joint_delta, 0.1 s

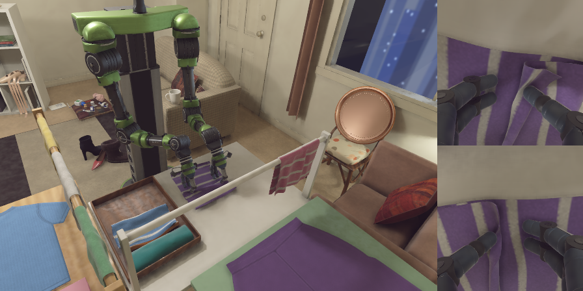R joints -23 7 102 -19 -69 -152, 551 -62 24, 6 0 -100, -100 7 -6, 30, tips 0 -24 145, 12 23 147, -12 23 147. L joints -17 9 99 -13 -66 -162, 580 99 24, 6 0 -100, 100 2 6, 29, tips 0 24 146, 12 -23 147, -12 -23 147. Torso joints 551. Base. Camera 1386 -563 1004, -63 50 -59, 60 80 5

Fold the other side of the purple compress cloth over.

R489475534504468503499t500501500i500500500m500500500 L492474537502467502501t500500500i500500500m500500500 B500500500
